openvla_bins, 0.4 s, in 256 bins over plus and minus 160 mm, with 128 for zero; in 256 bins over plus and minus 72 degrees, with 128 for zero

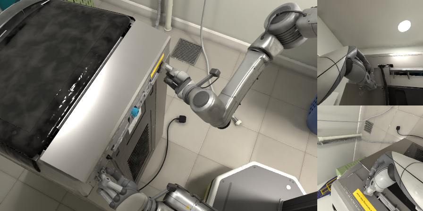R 17 -135 884, -73 -64 21, 21 9 97, 5, tips 17 35 122, 18 67 124, 7 47 80, -11 44 71. L -148 176 723, -72 -64 27, 26 11 96, 5, tips 17 -35 122, 18 -66 124, 7 -47 80, -11 -44 71. Base. Camera 718, 2 -45 -89

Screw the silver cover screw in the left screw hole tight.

128 128 128 128 128 128 0 129 131 128 129 124 128 128 128 128 128 128 128 127 128 128 128 128 128 0 129 124 128 129 131 128 128 128 128 128 128 128 128 128 128
